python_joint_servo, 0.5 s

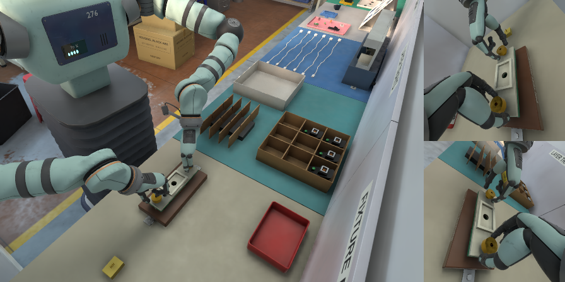R joints 51 50 -55 99 92 -61 -2, 476 -112 69, 0 -1 -100, 37 93 -1, 21, tips 13 16 104, 13 63 106, 6 37 62. L joints 68 44 -80 107 61 -57 58, 455 26 68, -1 1 -100, -68 73 2, 20, tips 13 -16 104, 13 -63 105, 5 -36 62. Torso joints 276. Base. Camera 817 -309 657, -45 55 -71, 75 66 3
right.servo_j([0.890, 0.868, -0.964, 1.730, 1.608, -1.068, -0.031])
right.gripper.move(0.021)
right.move_thumb(0.013, 0.016, 0.104)
right.move_index(0.013, 0.063, 0.106)
right.move_middle(0.006, 0.037, 0.062)
left.servo_j([1.195, 0.760, -1.389, 1.862, 1.061, -0.997, 1.017])
left.gripper.move(0.020)
left.move_thumb(0.013, -0.016, 0.104)
left.move_index(0.013, -0.063, 0.105)
left.move_middle(0.005, -0.036, 0.062)
torso.move(0.276)
base.move(0.000, 0.000, 0.000)

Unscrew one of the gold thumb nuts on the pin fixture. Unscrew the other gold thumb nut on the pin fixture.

right.servo_j([0.782, 0.762, -0.922, 1.960, 0.945, -1.510, 1.375])
right.gripper.move(0.013)
right.move_thumb(0.013, 0.021, 0.104)
right.move_index(0.013, 0.057, 0.105)
left.servo_j([1.262, 0.698, -1.378, 1.496, 2.133, -0.991, -0.662])
left.gripper.move(0.014)
left.move_thumb(0.013, -0.020, 0.104)
left.move_index(0.013, -0.059, 0.105)
left.move_middle(0.005, -0.036, 0.061)
